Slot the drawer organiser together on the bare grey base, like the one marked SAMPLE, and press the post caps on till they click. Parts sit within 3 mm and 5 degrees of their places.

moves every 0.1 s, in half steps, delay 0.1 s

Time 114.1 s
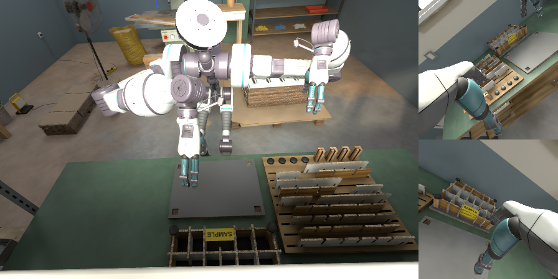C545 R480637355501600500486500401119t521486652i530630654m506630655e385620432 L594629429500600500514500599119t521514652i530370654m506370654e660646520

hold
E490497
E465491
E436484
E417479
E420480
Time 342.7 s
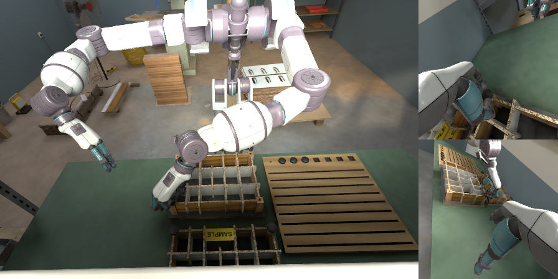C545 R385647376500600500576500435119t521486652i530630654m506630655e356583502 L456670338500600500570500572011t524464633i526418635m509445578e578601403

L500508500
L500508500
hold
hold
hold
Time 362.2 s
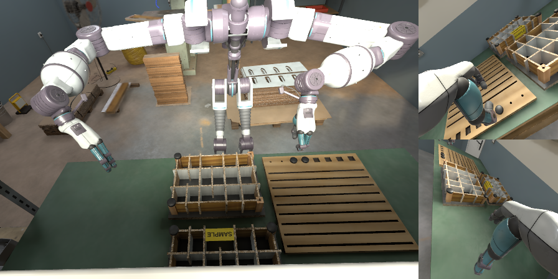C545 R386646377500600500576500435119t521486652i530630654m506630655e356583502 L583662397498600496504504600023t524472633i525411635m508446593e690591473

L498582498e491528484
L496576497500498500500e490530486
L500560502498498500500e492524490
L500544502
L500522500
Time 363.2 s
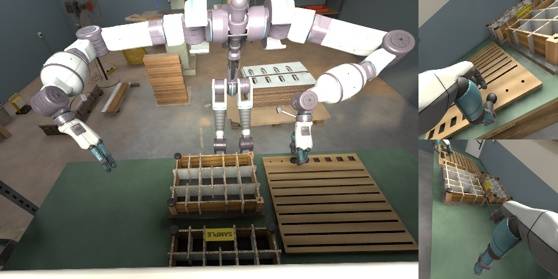C545 R385647376500600500576500435119t521486652i530630654m506630655e356583502 L585684397499600495499505600023t524472633i525411635m508446593e688599471

L500534500
L500528498t500499500i500502500
L500518500t500495500i501505500
hold
Li500505500
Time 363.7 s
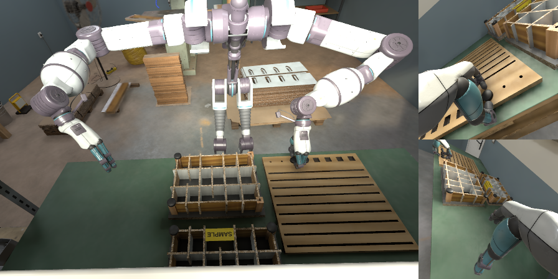C545 R385646376500600500576500435119t521486652i530630654m506630655e356583502 L585690397499600496499504600022t524472633i525413635m508446593e687602471

Li500505500
Li499500500
Lt500498501i500499500
Lt500497501
Lt500496501
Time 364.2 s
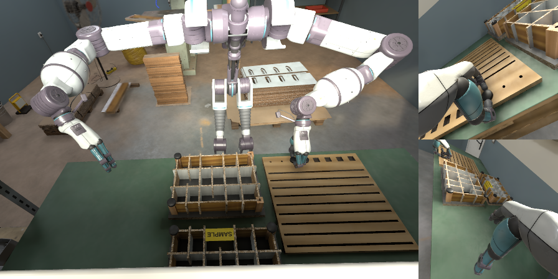C545 R385647376500600500576500435119t521486652i530630654m506630655e356583502 L585690397499600496499504600015t524467632i526417635m508446593e687602471

hold
Lt500496500
Lt500499500i500503500
Lt501494498i501508497m500500497
Lt501489496i502513495m500501496
L500502500t502487495i503513494
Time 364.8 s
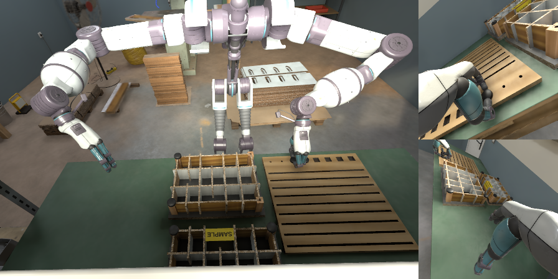C545 R385647376500600500576500435119t521486652i530630654m506630655e356583502 L585690397499600496499504600012t524465632i526418634m508446591e687602471

L500488498t502486495i502513495m500500496
L500466498m500500496
L500434500m500500496e507468505
L498410500m500500496e509458506
L490396490500502500500e503460496
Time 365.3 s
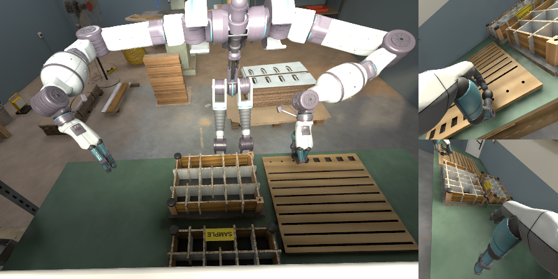C545 R385646376500600500576500435119t521486652i530630654m506630655e356583502 L585677396499600496499504600011t524464633i526418635m508446584e688596472

L478400476500506500500m500500496e495466481
L457432446502518498500e479478449
L435468419504530499500m500499497e465488425
L423490407504536501500e454494415
L421500407502540500500e450496416
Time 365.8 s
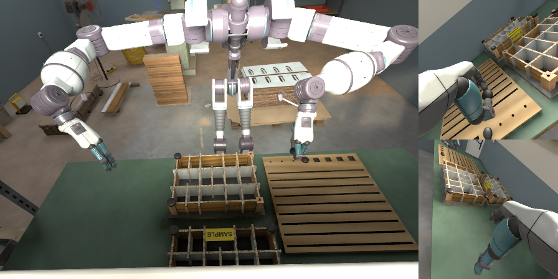C545 R385646377500600500576500435119t521486652i530630654m506630655e356583502 L574662384499600497515503599011t524464633i526418635m508445580e684591462

L423500407500540500500e444496417
L423498407500540500500e439494418
L423500407502540500500e437494422
L423502407502540500500e431492423
L425504407500540500500e426492426
